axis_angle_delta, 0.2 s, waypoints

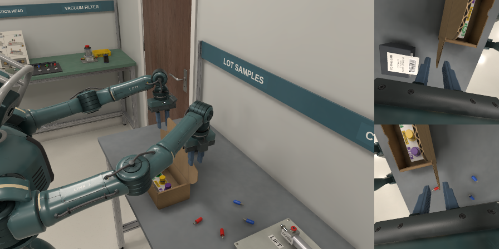R 623 -92 218, 0 12 -99, 100 2 1, 26. L 625 204 211, 0 -12 -99, -100 2 -1, 26. Base. Camera 194 -849 864, 40 77 -50, 89 -45 2

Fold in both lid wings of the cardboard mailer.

right position: 0.2 0.1 -0.3; rotation: -0.56 -0.83 0.02 0.5
left position: -0.1 0.1 0.0; rotation: -0.43 0.63 0.64 0.4
base: 0.1 0.0 0.0
